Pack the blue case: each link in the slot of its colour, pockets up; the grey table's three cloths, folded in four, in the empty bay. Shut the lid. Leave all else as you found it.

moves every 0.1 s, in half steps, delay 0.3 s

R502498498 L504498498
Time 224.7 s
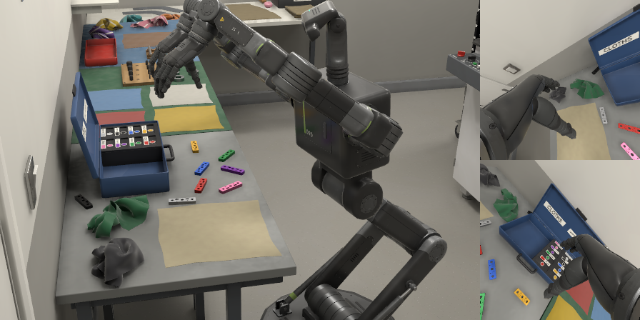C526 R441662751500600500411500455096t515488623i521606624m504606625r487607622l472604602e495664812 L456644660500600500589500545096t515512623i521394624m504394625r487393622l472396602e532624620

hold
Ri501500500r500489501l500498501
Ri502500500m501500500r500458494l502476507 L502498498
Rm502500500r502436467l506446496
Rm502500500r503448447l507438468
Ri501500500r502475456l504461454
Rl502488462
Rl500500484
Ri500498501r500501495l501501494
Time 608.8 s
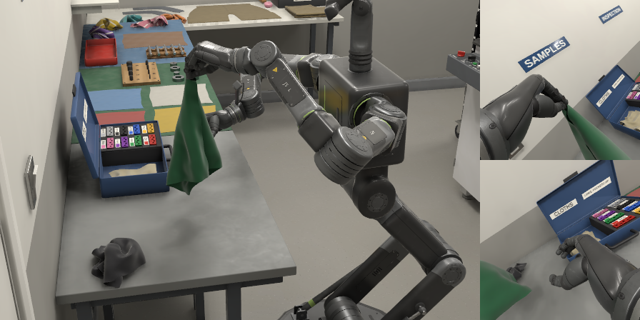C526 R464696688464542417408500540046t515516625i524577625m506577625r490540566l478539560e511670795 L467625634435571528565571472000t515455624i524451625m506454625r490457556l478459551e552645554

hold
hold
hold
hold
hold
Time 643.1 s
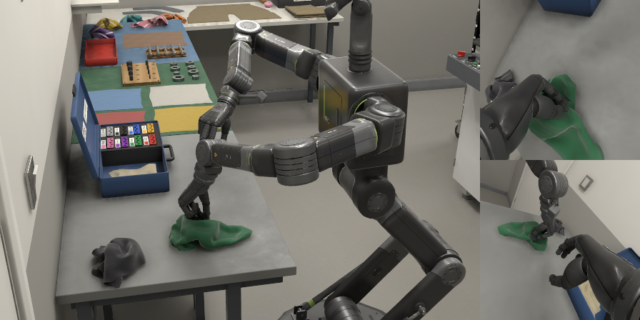C526 R478698678486597478446474420047t515516625i524578625m506578626r490540566l478539560e504643786 L470730631530595493593469478000t515463626i522450625m509448626r490460560l479460554e528656571

R494490504482512491500 L502462500502500508500l500499499
R494490504480514489500 L502454498502500508500r499499499l500499499
R494492504480514491500 L502450498502500508500r500498499e512474491
R494492504478514491500 L500446498504500508500
R494492504478514489500 L500446498504500508500
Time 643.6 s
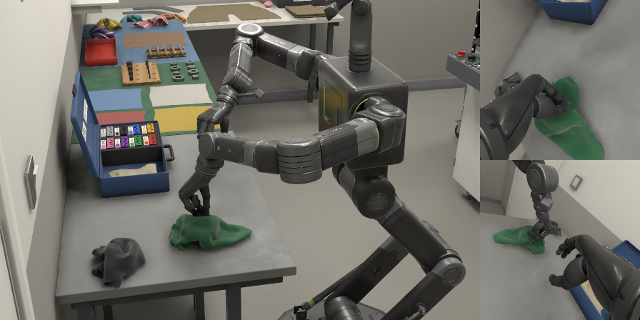C526 R477696678490594468439469427047t515516625i524578625m506578626r490540566l478539560e505647789 L470724631525597494594474477000t515463626i522450625m509448626r490459557l478459551e531653569

R496492504480514489500 L498446498502500508500
R494490504480514491500 L496448498502502508500
R494492504480514491500 L496448498502502508500
R494492504478514489500 L496446496502502506500
R496492504478514489500 L496446496502502506500e512474495
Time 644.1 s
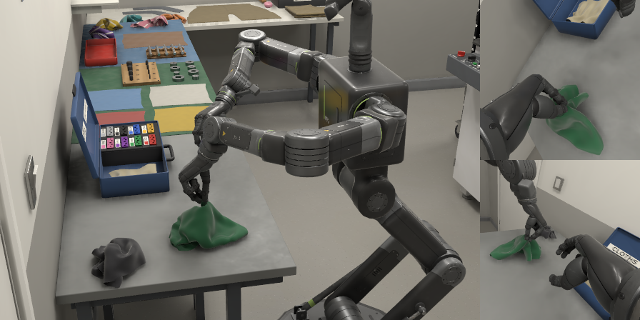C526 R475694679494588453428464441047t515516625i524578625m506578626r490540566l478539560e508653793 L470711630518598496596481477000t515463626i522450625m509448626r490457556l478458551e534648566

R496492504478516491500 L496446496502500508500
R496492504480514491500 L498446498502500508500
R496492504480514491500 L498446498504502508500
R494492502480514489500 L496448498504502506500
R496492502480514489500 L496448496502502506500
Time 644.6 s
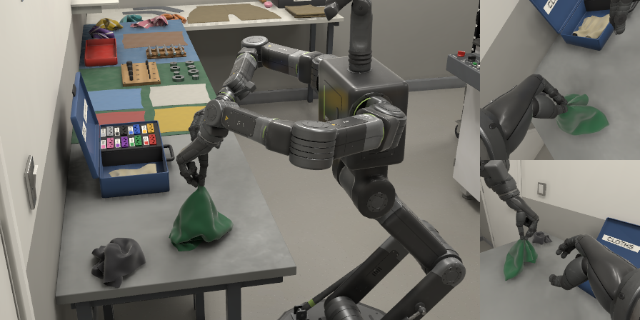C526 R473692679495579439418462458047t515516625i524578625m506578626r490540566l478539560e511660796 L468698630512599497596488475000t515463626i522450625m509448626r490457556l478458551e537643565

R496492500480514491500 L496446496502500508500
R496490498478514491500 L496448498502500508500
R496490496478514491500e500518498 L496446498502502508500
R496490494478514489500 L496446498502502508500
R496490492480514489500 L496448496502502506500e508482500
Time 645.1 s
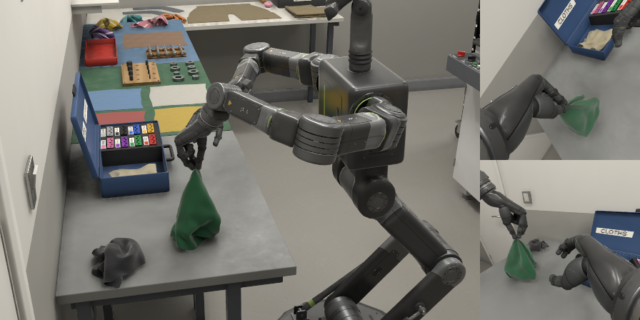C526 R471690679493568427410464475047t515516625i524578625m506578626r490540566l478539560e513666798 L466685629505600499596495474000t515463626i522450625m509448626r490457556l478458551e540639564

R496490492480514491500 L494448496504502506500e508478502
R496490492480514491500 L494448498504502508500m496514493
R496490494480514489500 L494448498502502508500
R496490494480514489500 L494448498502502506500
R498490492478516491500 L492446498502502506500i498512495
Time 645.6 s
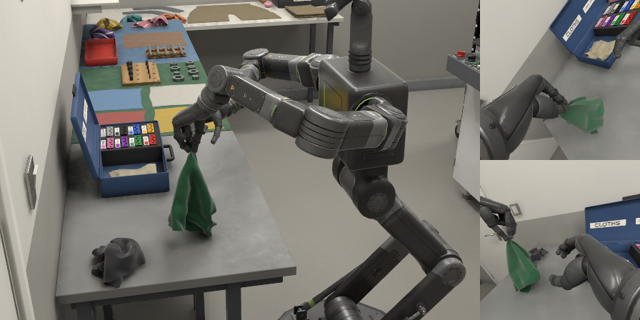C526 R470688677489554417405470492047t515516625i524578625m506578626r490540566l478539560e513671796 L464672629499600501596501473000t515463626i522451625m509448626r490457556l478458551e541635564

R498490492478514491500 L492448498502502508500
R496490492480514491500 L494448498502502508500
R496490492480514491500 L494448498502502506500
R498490492480514489500 L494448498504502506500
R498490492478514489500 L494448498504502506500e504482506
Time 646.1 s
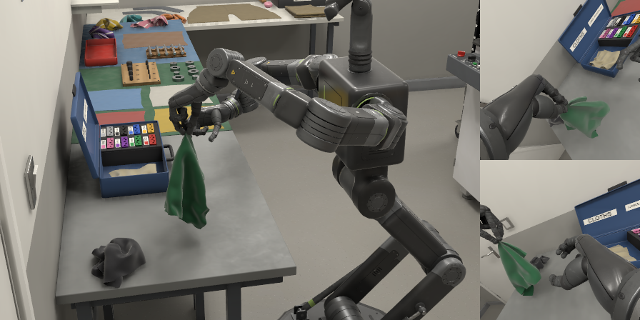C526 R468685675483540410403479509047t515516625i524578625m506578626r490540566l478539560e512678793 L462659628493600502595508471000t515463626i523451625m508448627r490457556l478458551e542631565

R496490492478514491500 L494450498502502506500
R498490492480514491500 L494454498502502506500
R498490492484512491500 L496460498502502506500
R498492494486510493500 L496466500
R500494496490508496500e501528484 L498472500502500504500t503468488
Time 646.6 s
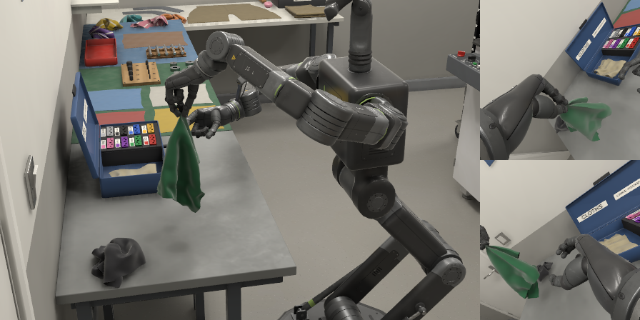C526 R466682673475525407403491524047t515516625i524578625m506578626r490540566l478539560e509685789 L459646627487599505594513470000t515463626i524451625m508448627r490457556l478458551e542627566

R500496498494504498500 L500482500
L502490498500500502500
R502498500
hold
hold
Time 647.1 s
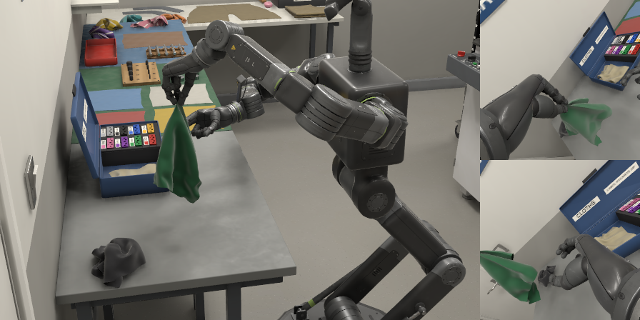C526 R465681672469517407405500532047t515516625i524578625m506578626r490540566l478539560e509691784 L458639627484599506593517469000t515463626i524451625m508448627r490457556l478458551e542625568

hold
hold
hold
hold
hold
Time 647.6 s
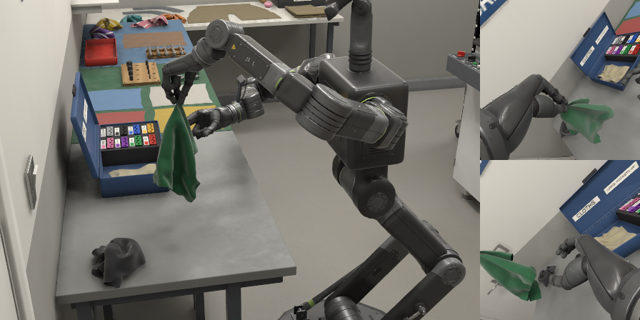C526 R465681672469517407405500532047t515516625i524578625m506578626r490540566l478539560e509691784 L458639627484598506593517469000t515463626i524451625m508448627r490457556l478458551e542625568

hold
hold
hold
hold
hold
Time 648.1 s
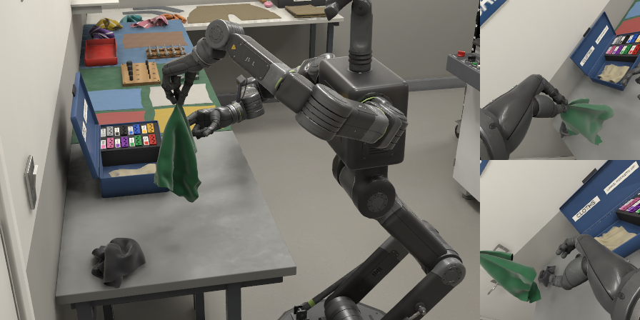C526 R465681672469517407405500532047t515516625i524578625m506578626r490540566l478539560e509691784 L458639627484598506593517469000t515463626i524451625m508448627r490457556l478458551e542625568

hold
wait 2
R500500498498498500500t500497500i500503500m500502500e504510498 L502494500500502502500
R498502496498496500500e508518496 L502492500500506502500
R496504492496494502500i500502500e510522496 L502486500502512504500
R494506490494492502500e510522496 L504482500504516504500
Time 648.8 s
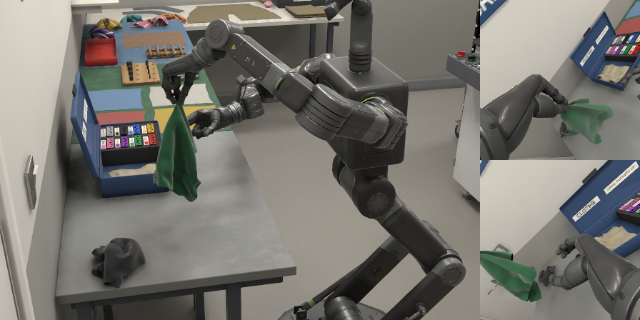C526 R465681672469517407405500532047t515516625i524578625m506578626r490540566l478539560e509691784 L458639627484598506593517469000t515463626i524451625m508448627r490457556l478458551e542625568

R493508486492490502500e510524494 L504480500504518504500
R491510486490490502500e512526495 L504480498504518506500
R489510485490490502500e512524493 L502478498504518506500
R489510485490490502500e512526491 L504480498504518504500
R491510486492490502500e513526489 L504480500504518504500
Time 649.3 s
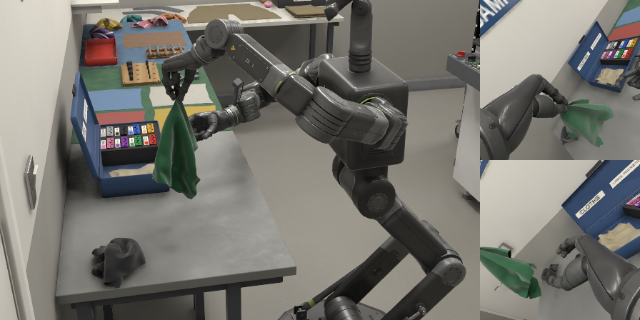C526 R464682669474513404403501526052t515513625i524580625m506580626r490540566l478539560e511696783 L458636627482598509589520459000t515463626i524451625m508448627r490457556l478458551e542627567

R491510486492490502500e513528489 L504480500504518506500
R489510485490488504500e511526486 L502478500504518506500
R489510485490488504500e509526486 L502480498504518506500
R489512485490490502500e509526484 L502480500504520504500
R491510486490490502500e509526482 L504482500504520504500
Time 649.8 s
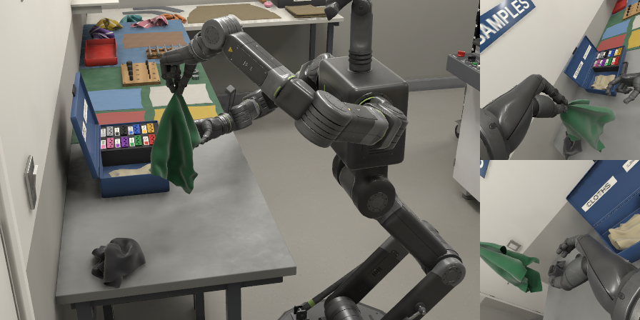C526 R461685665483505402401501517052t515513625i524580625m506580626r490540566l478539560e514703781 L458631627479597515580526447000t515463626i524451625m508448627r490457556l478458551e542629566

R491510484492490502500e507524480 L504482500504518504500
R491510486492490502500e505522480 L504482498504518504500
R489510483490488502500e503520478 L502482498504518504500
R489508481490488502500e501518476 L502484498504518504500
R489508479492490500500e499516476 L502484498506518504500
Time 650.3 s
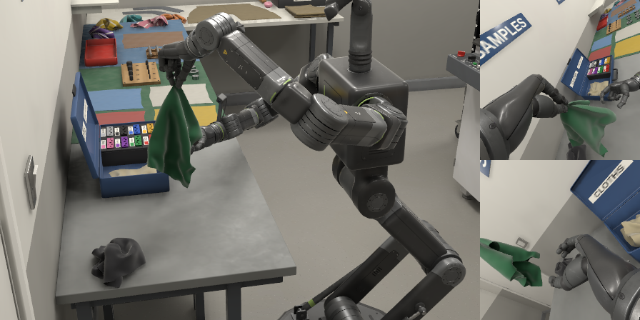C526 R458688661493496400400500507052t515513625i524580625m506580626r490540566l478539560e516709776 L458627627478595522569531435000t515463626i524451625m508448627r490457556l478458551e540631567

R491510480492490500500 L502484498506518502500
R491508480492490500500 L502484498506518502500
R491506478492488500500 L502484498506518504500
R489506475492488500500 L502484498506518504500
R489508475490488500500 L504484498504518502500
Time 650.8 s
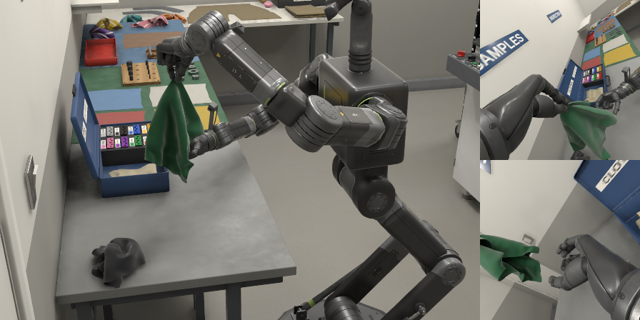C526 R456691656503489401400500497052t515513625i524580625m506580626r490540566l478539560e516713770 L458623626479593530557536426000t515463626i524451625m508448627r490457556l478458551e537632569

R489508475490488500500 L502484498504518502500
R491508476492490500500 L502484500506518504500
R491506478494490500500 L502484500506518504500
R493506480494490500500 L502484498504518502500
R493504482494492500500 L502484500504518502500
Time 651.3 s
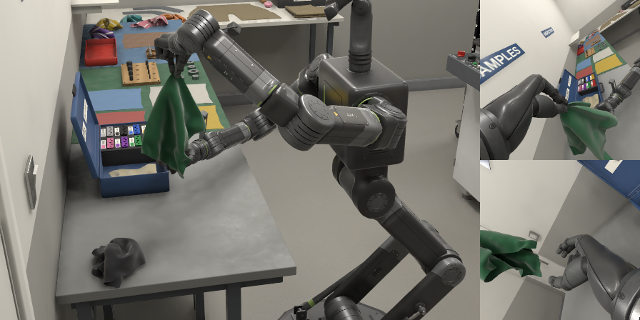C526 R453693650513481403401500486052t515513625i524580625m506580626r490540566l478539560e513714764 L458619626482591537544541420000t515463627i524451625m508448627r490457556l478458551e533633572

R495504486494494500500 L502488500504516502500
R496502490496494500500 L504490500504512502500
R498502492 L504492500
R500500498498498500500
R502498500
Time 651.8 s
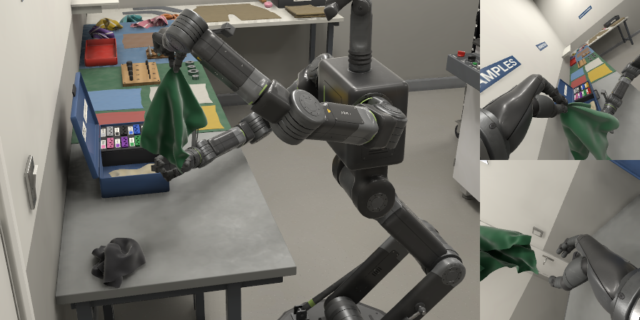C526 R451695644521475405402500479052t515513625i524580625m506580626r490540566l478539560e510714758 L458616626485589544530546416000t515463627i524451625m508448627r490457556l478458551e529632577

hold
L502498502
hold
hold
hold
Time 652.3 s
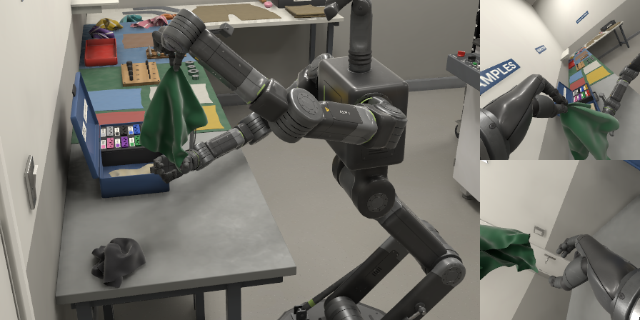C526 R451695643523474406403500477052t515513625i524580625m506580626r490540566l478539560e510714756 L458615626486588545527547416000t515463627i524451625m508448627r490457556l478458551e528631579

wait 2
R502498502 L504498502
L504498504
hold
R502498502
hold
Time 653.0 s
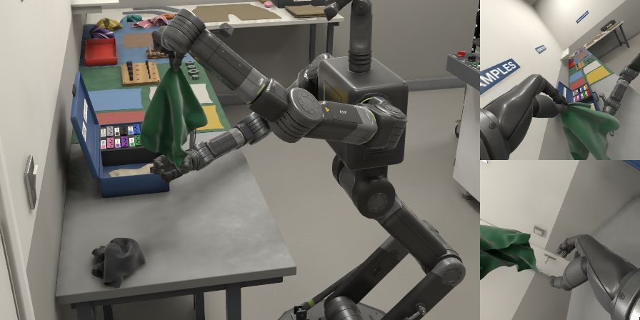C526 R451695643523474406403500477052t515513625i524580625m506580626r490540566l478539560e510714756 L458615626486588545527547416000t515463627i524451625m508448627r490457556l478458551e528631579

hold
R504498490496496498500t500502500i500499500m500498500
R505498478492494498500t500503500
R508496466486490495500t501510499i500495500m500495499r500500498l501500499
R508496460484488495500t500501500i500499500m500499500r500500499l501500500
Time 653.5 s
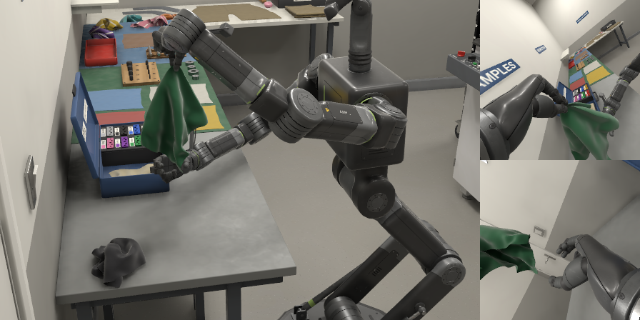C526 R451695643523474406403500477052t515513625i524580625m506580626r490540566l478539560e510714756 L458615626486588545527547416000t515463627i524451625m508448627r490457556l478458551e528631578

R510496456484486495500t500508499i500495500m500495499r500500499l500500499
R510496456484486495500t499498500i500499500m500500501r500500501l500500501
R510494458482488495500m500501500
R510490458482488493500m500502500
R508486460482488493500t500498500
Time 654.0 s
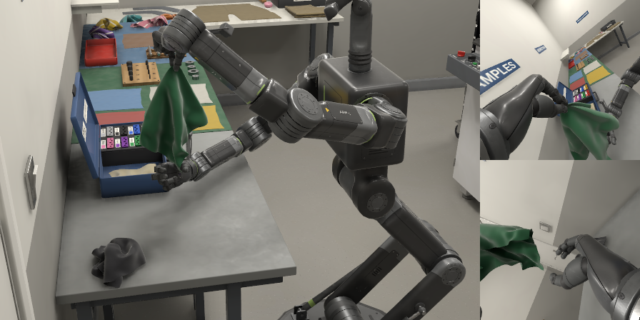C526 R453694634531462413406500467040t515520624i524576625m506575625r490540565l479539559e509716746 L458615626486588545527547416000t515463627i524451625m508448627r490457556l478458551e528631578

R506480462482488493500
R506474464482490493500
R506468466484490491500
R503462470484492491500
R503462472486494493500
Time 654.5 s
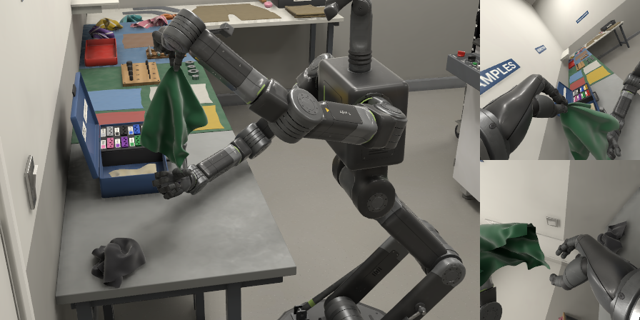C526 R455691624537447424410500456044t515517624i524576625m506576625r490540566l479539560e508716732 L458615626486588545527547416000t515463627i524451625m508448627r490457556l478458551e528631578

R503468480490496496500
R503476488494498498500
R500488498496498498500
hold
R502498502500500500500
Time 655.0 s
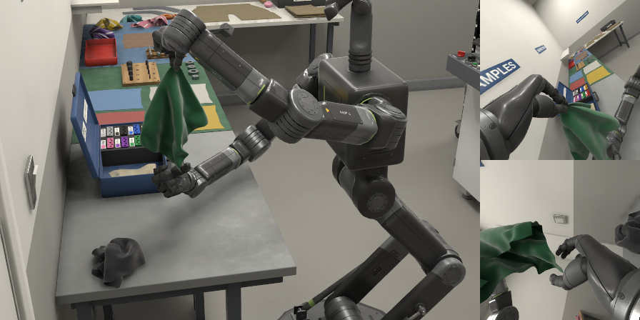C526 R455682617538436433413500451044t515517624i524576625m506576625r490540566l479539560e507713722 L458615626486588545527547416000t515463627i524451625m508448627r490457556l478458551e528631578

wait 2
R504496502t500505500i500495500m500495500
R504492502
R504490502t500505500i500495500m500495500
R502490502t500504500i500495500m500495500
Rt500504500i500495500m500495500
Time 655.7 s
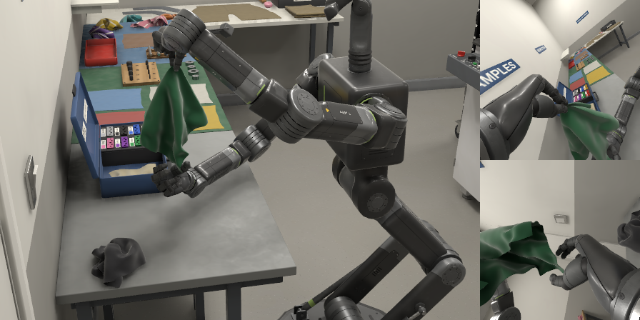C526 R456681616538436433413500451042t515518624i524575626m506576625r490540566l479539560e507713721 L458615626486588545527547416000t515463627i524451625m508448627r490457556l478458551e528631578

Rt500504500i500495500m500495500
Rt500504500i500494500m500495500
Rt500504500i500494500m500495500
Rt500504500i500494500m500495500
Rt500504500i500494500m500495500
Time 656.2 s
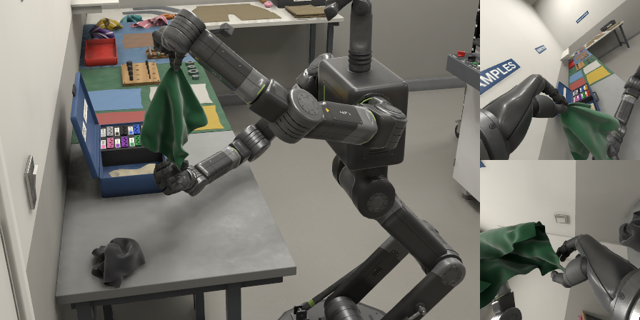C526 R456680616538436433413500451027t515525624i524567626m506567625r490540566l479539560e506713721 L458615626486588545527547416000t515463627i524451625m508448627r490457556l478458551e528631578

Rt500504500i500494500m500495500
Rt500504500i500494500m500495500
Rt500505500i500494500m500495500
Rt500505500i500495500m500495500
Rt500505500m500495500
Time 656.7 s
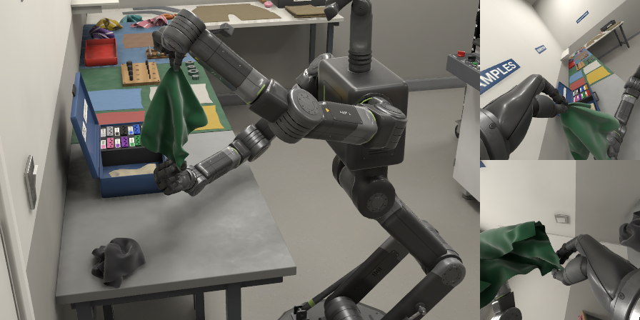C526 R456680616538436433413500451013t515531624i524558626m506559625r490540566l479539560e506713721 L458615626486588545527547416000t515463627i524451625m508448627r490457556l478458551e528631578

Rt500505500m500495500
Rt500505500i500495499m500495500
Rt500505500m500494500
Rt500506500
Rt500508498i499497499m500496498
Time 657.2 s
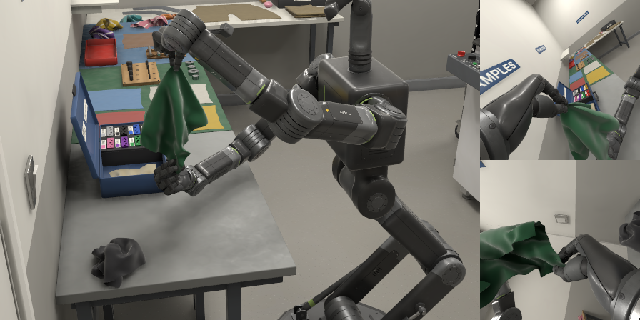C526 R456680616538436433413500451000t515537625i524551626m506552626r490540566l479539560e506713721 L458615626486588545527547416000t515463627i524451625m508448627r490457556l478458551e528631578

Rt501517494i497493497m499492495r500500498l500500498
Rt502526489i496489495m498488492r500500497
Rt502528488i495487494m498486492l501500497
Rm498487493r500500497
Rr500500497l501501497
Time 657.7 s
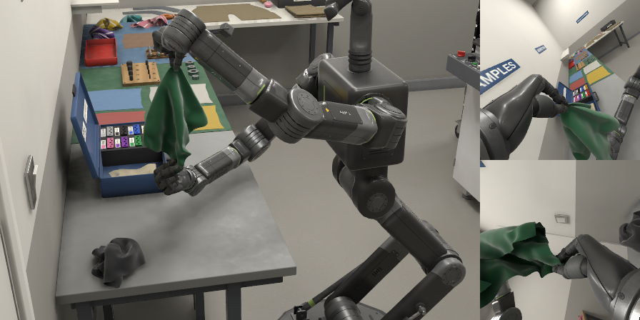C526 R456680616538436433413500451000t515538626i525549625m507550626r490540566l479539560e506713721 L458615626486588545527547416000t515463627i524451625m508448627r490457556l478458551e528631578

Rr500500497
Rr500500497l500500498
Rr500500497l500500498
Rl500500498
Rr500501498l500501498 L504498502500502500500
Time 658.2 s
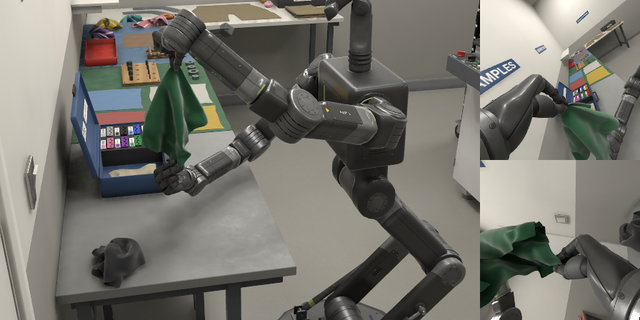C526 R456680616538436433413500451000t515540625i523549625m505546625r490540561l479540555e506713721 L458615626486588545527547416000t515463627i524451625m508448627r490457556l478458551e528631578

R500496504502502502500r500501498l500501498 L508500502
R496492506506502502500 L514502503500504500500
R488486509512504505500r499501499 L522504501498504500500
R484484509516506507500l500501499 L528506499498506500500e513506481
R481484511516506509500r499501499e473470527 L534506500498508500500
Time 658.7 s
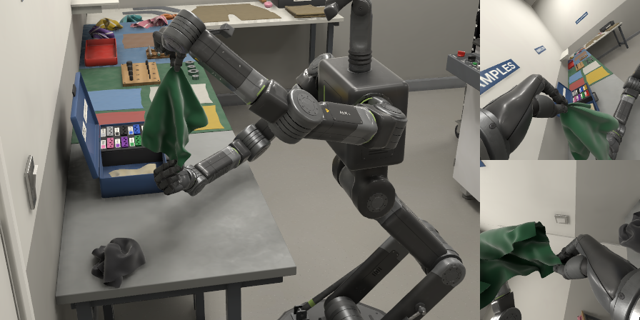C526 R455680616538437432413500451000t515540625i523549625m505546625r490541557l478541552e506713721 L459616626487588545526547416000t515463627i524451625m508448627r490457556l478458551e528632578

R483482511516506509500r500502499e471466529 L536508498498508500500
R485484513518506509500e473468531 L536510498498508500500
R489484514518508507500e479474531 L536510498498508500500
R493484514516508507500 L538510498498508500500
R497484516516508507500 L538508500498510500500
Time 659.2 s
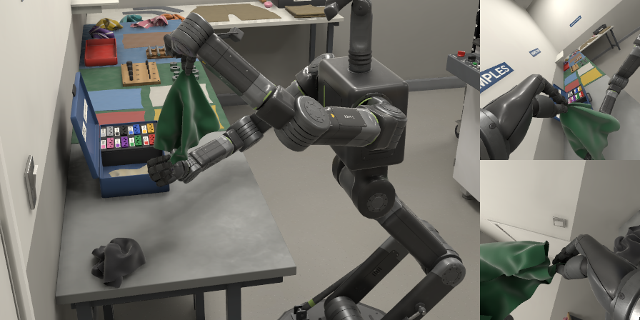C526 R451677618538448423410500456000t515540625i523549625m505546625r490542556l478542551e501707727 L466618625489589544522546414000t515463627i524451625m508448627r490457556l478458551e531634573

R501486518518508507500 L538508498496510500500
R503486518518508507500 L536510498496508500500
R503484518516508507500 L534512498498508498500
R505484518516508505500t503526489 L534512496498508498500
R505486518516508505500 L532512491496506500500
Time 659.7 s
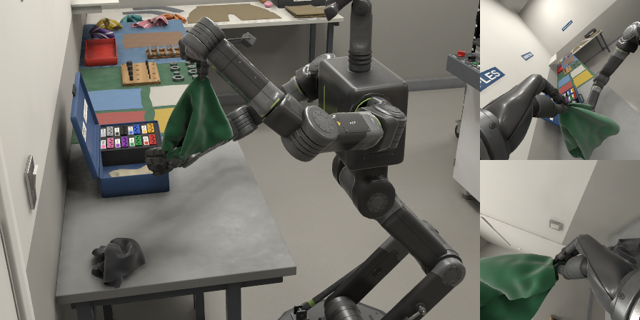C526 R449675621535463414407501462000t515540625i523549625m505545625r490543556l478542551e497702736 L475621624492590543515544411000t515463627i524451625m508448627r490457556l478458551e535638568

R505484518516508507500 L529514489494506500500
R505486518516508507500 L527516487494506500500
R503484518516510507500 L525518485494506500500
R503486516516510507500 L523518481494504500500e517504485
R505486516516508507500 L521518481494504498500e521504485
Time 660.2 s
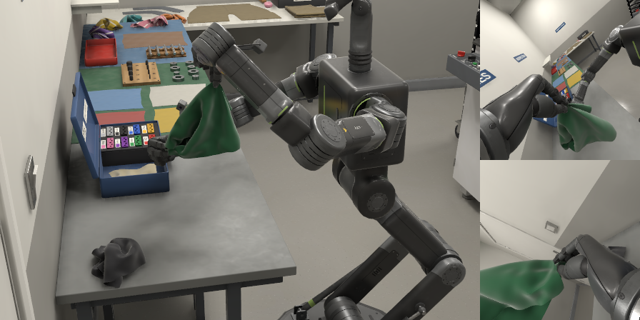C526 R450672625530477407405501469000t515540625i523549625m505545625r490543556l478542551e494696744 L483625621495591540510541409000t515463627i524451625m508448627r490457556l478458551e539641564

R505488516516506509500 L521518481494504500500
R505488514514504511500 L521520481492504500500
R505486514513502515500 L521520479492504500500
R507488514511500515500 L521520479492502500500
R507488512511500517500 L521520481492502500500
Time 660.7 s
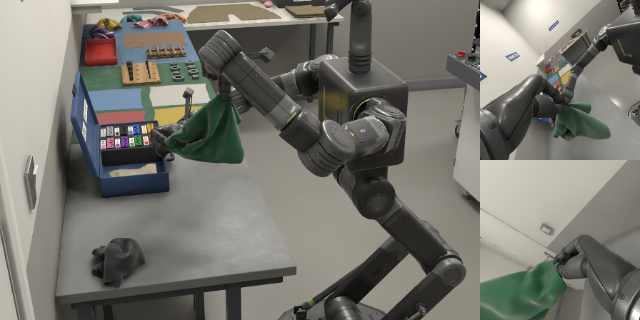C526 R450670628524492403403498476000t515540625i523549625m505545625r490543556l478542551e491688751 L488630616497593536507536407000t515463626i524451625m508448627r490457556l478458551e543643560

R509490512511500517500 L521520481492504500500
R507488512511500517500 L519520479494504500500
R507490512511500517500 L517520479494502500500
R507488512511502517500 L513522479494502500500
R509488512511502517500 L511522480494502500500
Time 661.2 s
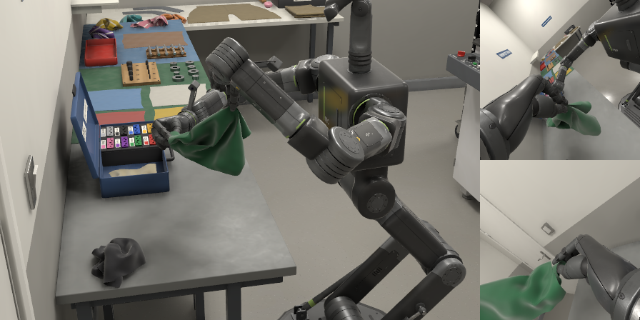C526 R452668631523505403404487476000t515540625i523550625m505546625r490543556l478542551e490680756 L493636610499595530504530405000t515463626i524451625m508448627r490457556l478458551e548645557

R509488512509500516500 L507522480494502500500
R507490512511500517500 L505522478492502500500
R507488512511500515500 L501524478
R507488512511500517500 L499524478494500500500
R507490512511500517500 L497524478494500500500
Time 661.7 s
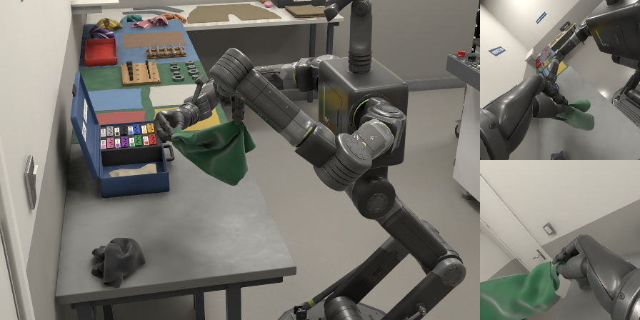C526 R453666633521517404406475475000t515540625i523550625m505546625r490543556l478542551e489673759 L496643603499597525503525403000t515463626i524451625m508448627r490457556l478458551e551648554

R509490512511500517500 L497524478494500500500
R509488512511500517500 L497522480494500500500e506502496
R508488510509500516500 L497520480e506498496
R508488510509500514500 L499518484496500500500
R508492510509500512500 L499516488496500500500
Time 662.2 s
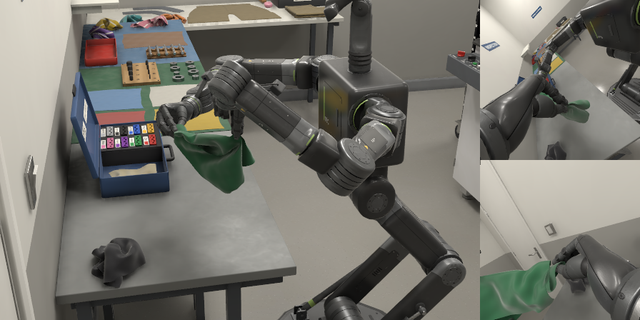C526 R454665636517529406410465473000t515540625i523550625m505546625r490543556l478542551e489665763 L495649597500598520503520402000t515463626i524451625m508448627r490457556l478458551e553650553

R506492508508500510500 L500510492
R504494506504500506500 L500504494
hold
R504498502
hold
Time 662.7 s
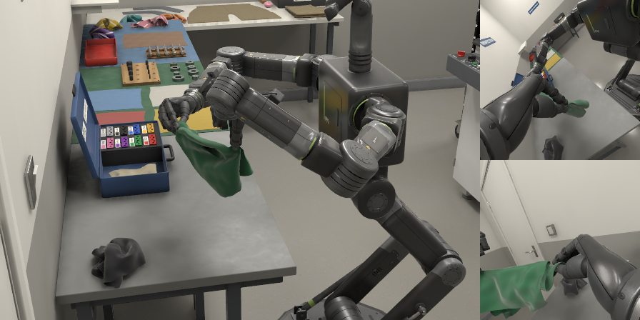C526 R455663638513538408415457470000t515540625i523550625m505546625r490543556l478542551e490659765 L494654593500598518503518402000t515463626i524451625m508448627r490457556l478458551e555651552

hold
hold
hold
L502498504
hold
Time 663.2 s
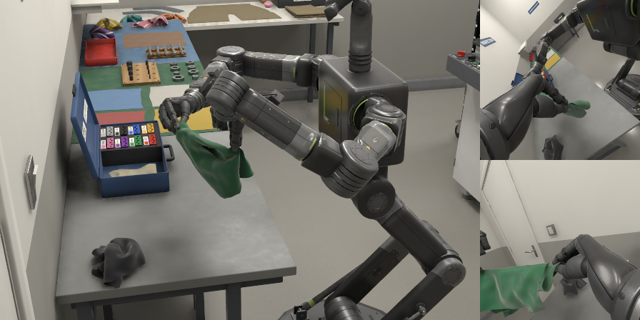C526 R456663638513538408415457470000t515540625i523550625m505546625r490543556l478542551e490659765 L494654592500598518503518402000t515463626i524451625m508448627r490457556l478458551e555651552

hold
hold
hold
hold
hold
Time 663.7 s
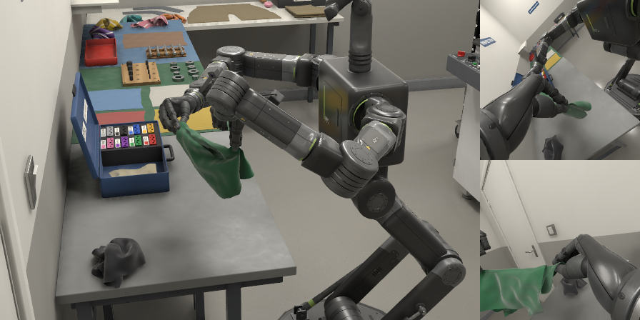C526 R456663638513538408415457470000t515540625i523550625m505546625r490543556l478542551e490659765 L494654593500598518503518402000t515463626i524451625m508448627r490457556l478458551e555651552

hold
hold
hold
hold
hold
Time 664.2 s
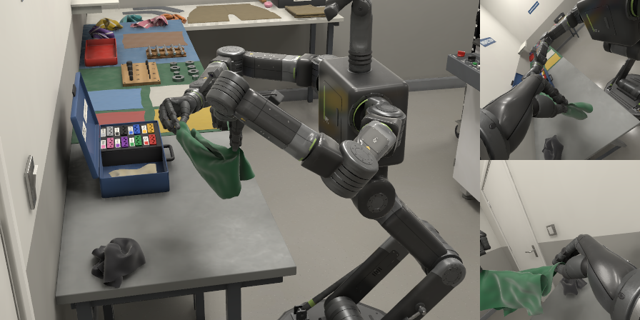C526 R456663638513538408415457470000t515540625i523550625m505546625r490543556l478542551e490659765 L494654593500598518503518402000t515463626i524451625m508448627r490457556l478458551e555651552

hold
hold
hold
hold
hold
